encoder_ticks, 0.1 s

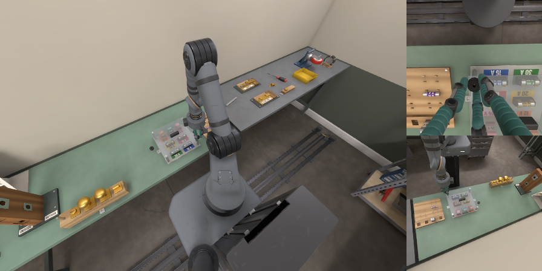R joints 35 -28 33 139 -6 9 -47, 437 -123 95, 0 -1 -100, -66 75 0, 26. Torso joints 826. Base. Camera -1 130 841, 47 -32 -82, -56 -83 0
2445,1734,2426,3633,1984,2148,1509,26,826,0,0,2048

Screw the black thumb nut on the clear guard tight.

2416,1784,2423,3643,1996,2138,1794,23,826,0,0,2048
